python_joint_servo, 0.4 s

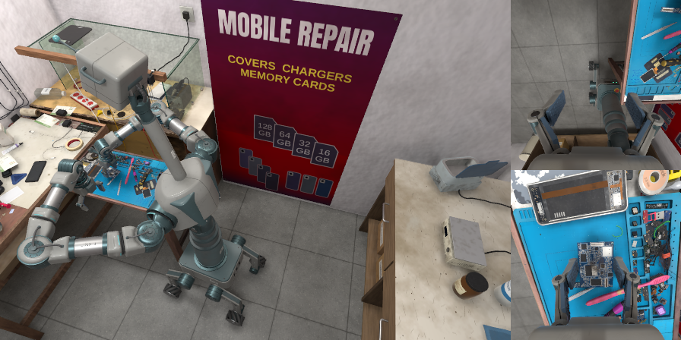R joints 111 25 -109 87 -95 68 -116, 625 -104 763, 25 0 -97, -1 -100 0, 59. L joints 123 43 -88 117 -69 97 -104, 427 149 944, 0 0 -100, 0 -100 0, 96. Torso joints 192. Base. Camera -477 564 2044, 22 -59 -78, -93 -36 1
right.servo_j([1.930, 0.444, -1.904, 1.526, -1.660, 1.188, -2.017])
right.gripper.move(0.059)
left.servo_j([2.151, 0.751, -1.543, 2.043, -1.203, 1.693, -1.823])
left.gripper.move(0.096)
torso.move(0.192)
base.move(0.000, 0.000, 0.000)

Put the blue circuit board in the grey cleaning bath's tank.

right.servo_j([2.028, 0.469, -1.869, 1.591, -1.601, 1.323, -1.768])
right.gripper.move(0.055)
